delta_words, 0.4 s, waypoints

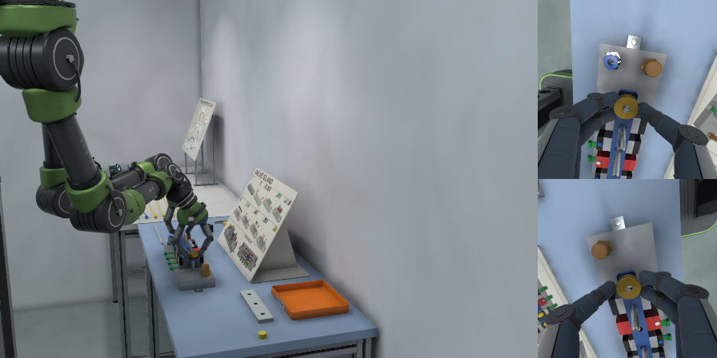R -224 564 1623, -1 100 -1, -98 -1 -18, 28, tips 0 -22 145, 12 23 146, -12 23 146. L -289 564 1834, -1 100 0, 93 1 36, 22, tips 0 20 144, 12 -19 146, -12 -19 145. Base. Camera 1453, 0 21 98, 100 0 0

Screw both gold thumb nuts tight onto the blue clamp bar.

R up 1 away 2 tipaway 1 ccw 46 open 4t500497500i500501500m500502500 L right 1 up 1 near 2 cw 50 close 17t500483494i500513496m500512496 B500501500
